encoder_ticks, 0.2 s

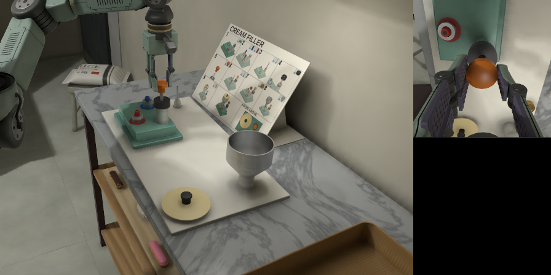R joints -54 117 72 102 60 100 47, 668 -30 195, 2 0 -100, 98 -21 2, 36. Torso joints 585. Camera 79 -909 664, 56 64 -53, 77 -64 5
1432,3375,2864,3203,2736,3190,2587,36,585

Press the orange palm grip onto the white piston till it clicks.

1432,3377,2861,3200,2730,3196,2588,53,584
